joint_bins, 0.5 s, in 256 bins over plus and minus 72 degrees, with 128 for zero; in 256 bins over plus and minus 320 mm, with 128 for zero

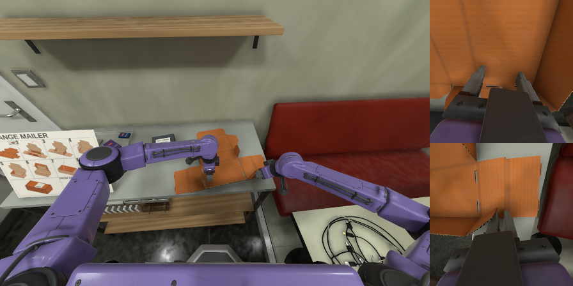R joints 56 70 101 120 -99 -62 50, 468 -217 30, 32 27 -91, 37 -92 -14, 14. L joints 79 20 80 88 -73 -91 9, 486 28 15, 0 0 -100, -100 -6 0, 70. Torso joints 809. Base. Camera 125 1 661, 65 0 -76, 0 -100 0

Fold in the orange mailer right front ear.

139 111 126 109 157 104 103 39 128 128 128 128 128 128 128 190 128 128 128 128
